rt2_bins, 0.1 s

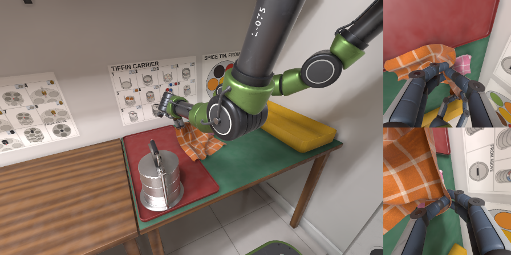R 665 66 121, 79 15 -59, 61 -7 79, 0, tips 0 -2 145, 12 4 147, -12 4 148. L 636 215 132, 30 -29 -91, 90 -24 37, 0, tips 0 4 146, 12 -5 146, -12 -4 148. Base. Camera -114 466 570, 80 -33 -50, -40 -92 -4

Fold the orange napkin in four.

0 132 128 125 135 126 126 255 128 128 128 128 128 128 128 128 128 132 129 124 128 128 128 254 128 128 128 128 128 128 128 128 128 128 128 128
